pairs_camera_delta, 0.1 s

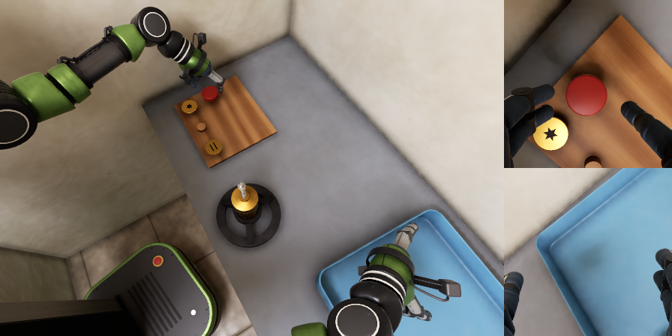R 296 185 503, 70 19 68, -6 97 -22, 126, tips 0 -75 146, 12 74 147, -12 74 147. L -135 -251 830, 13 20 97, 93 31 -19, 66, tips 0 42 146, 12 -41 147, -12 -42 147. Base. Camera 1522, -5 -41 -91

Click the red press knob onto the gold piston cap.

R: position x=+0 y=+0 z=+0 | L: position x=+2 y=+6 z=+19 grip=-15 thumb thumb_x=+0 thumb_y=-5 thumb_z=+0 index index_x=+0 index_y=+4 index_z=+0 middle middle_x=+0 middle_y=+4 middle_z=+0 | base forward=+0 left=+0 turn_left=+0.0
